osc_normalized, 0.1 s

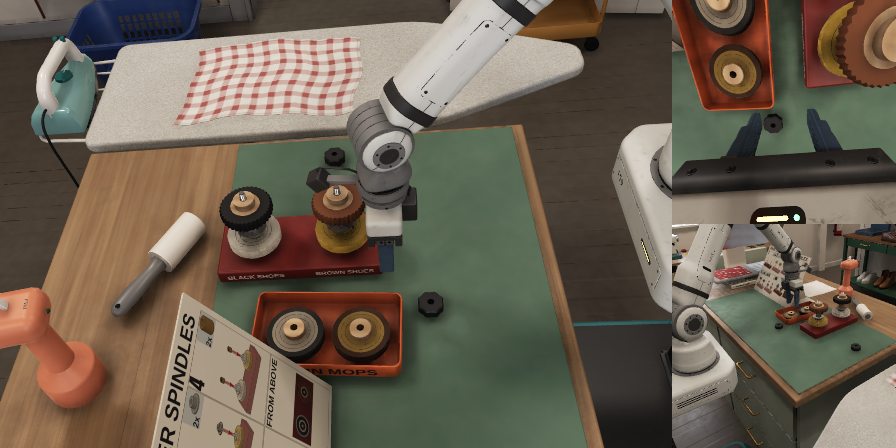R 566 141 136, 1 -1 -100, 0 -100 1, 54. Base. Camera 542 739 903, 10 -64 -76, -99 -3 -10

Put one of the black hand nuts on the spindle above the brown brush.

[-0.108, 0.049, -0.086, 0.000, 0.000, 0.000, 0.02, 0.000, 0.000, 0.000]
